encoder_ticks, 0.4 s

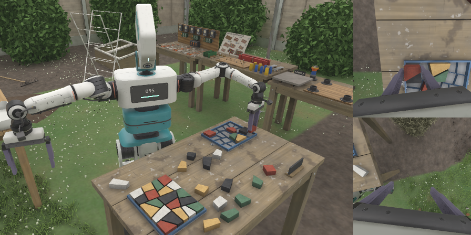R joints 116 1 103 76 61 85 106, 431 -551 198, 0 0 -100, 0 -100 0, 128. L joints 80 115 -86 100 -87 84 14, 221 627 75, 1 0 -100, 49 -87 0, 58. Torso joints 368. Base. Camera 1401 -277 873, -84 29 -47, 32 95 1
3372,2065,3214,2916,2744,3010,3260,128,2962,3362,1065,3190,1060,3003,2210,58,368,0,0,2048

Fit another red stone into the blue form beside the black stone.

3372,2065,3215,2916,2744,3010,3259,128,2954,3357,1037,3193,1056,2967,2214,48,368,0,0,2048
